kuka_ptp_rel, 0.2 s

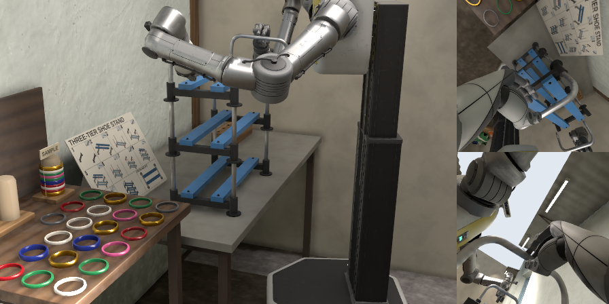R joints 54 98 -119 130 27 92 5, 313 -273 539, 15 99 -2, -6 3 100, 10, tips 16 36 135, 26 61 135, 6 62 134, -12 46 60. L joints 36 61 -20 90 -64 100 -74, 513 236 523, -30 -95 -12, 0 -12 99, 29, tips 15 -28 134, 26 -73 135, 7 -73 135, -11 -43 72. Torso joints 826. Base. Camera 294 2029 809, 6 -95 -31, -100 -6 0

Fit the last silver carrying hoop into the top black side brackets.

R: PTP_REL {A1 2.85, A2 1.37, A3 2.53, A4 5.40, A5 8.76, A6 -5.85, A7 1.79}
R: GRIP(0.3)
L: PTP_REL {A1 0.06, A2 -0.04, A3 -0.04, A4 -0.07, A5 -0.02, A6 0.02, A7 0.00}
L: GRIP(29.2)
